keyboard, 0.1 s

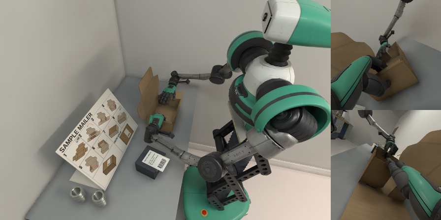R 46 862 955, -11 84 -53, -33 -53 -78, 29, tips 55 104 75, 26 143 97, 5 153 102, -18 145 97, -39 123 85. L -11 815 727, 10 88 46, -17 47 -87, 6, tips 15 -39 122, 29 -59 124, 6 -61 126, -10 -43 55, -22 -42 50. Base. Camera 878, 1 69 72, 100 -2 0

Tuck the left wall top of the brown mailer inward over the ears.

L> f1 k2 x6 thumb -1 1 1
